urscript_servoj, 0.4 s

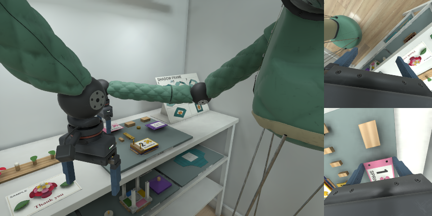R joints 47 11 -56 74 43 -97 147, 844 40 40, 0 0 -100, 99 -17 0, 80. L joints -52 125 6 139 60 -41 14, 432 374 136, 0 -1 -100, 93 36 0, 110. Torso joints 871. Base. Camera 93 570 442, 56 -77 -31, -80 -60 3
servoj([0.8289, 0.1897, -0.9761, 1.3002, 0.7539, -1.6854, 2.5711]) # right
rq_move(70) # right
servoj([-0.9139, 2.1891, 0.1061, 2.4278, 1.0437, -0.7215, 0.2393]) # left
rq_move(0) # left
set_torso([0.871])
set_base([0.000, 0.000, 0.0000])

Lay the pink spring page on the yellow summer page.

servoj([0.8182, 0.2272, -0.9788, 1.4467, 0.7788, -1.7636, 2.6497]) # right
rq_move(84) # right
servoj([-0.9092, 2.1888, 0.1041, 2.4305, 1.0451, -0.7226, 0.2390]) # left
set_torso([0.870])
set_base([0.000, 0.000, -0.0001])
